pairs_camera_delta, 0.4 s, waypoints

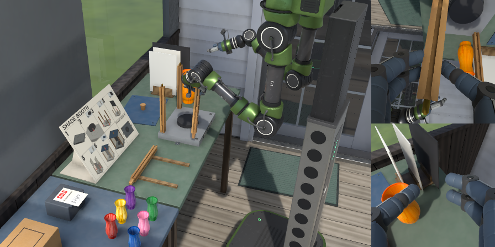R 148 -407 2426, -59 2 81, 74 -39 55, 32, tips 0 -25 146, 12 23 146, -12 23 147. L 55 -154 2065, 25 33 91, -93 -18 32, 15, tips 0 15 145, 12 -17 146, -12 -18 147. Base. Camera 2123, 1 -84 -54

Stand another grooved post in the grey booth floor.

R: position x=-1 y=+0 z=+0 grip=+1 thumb thumb_x=+0 thumb_y=+0 thumb_z=-1 index index_x=+0 index_y=+0 index_z=+0 middle middle_x=+0 middle_y=+0 middle_z=+0 | L: position x=+2 y=+3 z=+7 rotation rx=+4.5 ry=+0.9 rz=-1.3 grip=-14 thumb thumb_x=+0 thumb_y=-23 thumb_z=-12 index index_x=+0 index_y=+21 index_z=-9 middle middle_x=+0 middle_y=+22 middle_z=-9 | base forward=+0 left=+0 turn_left=+0.0
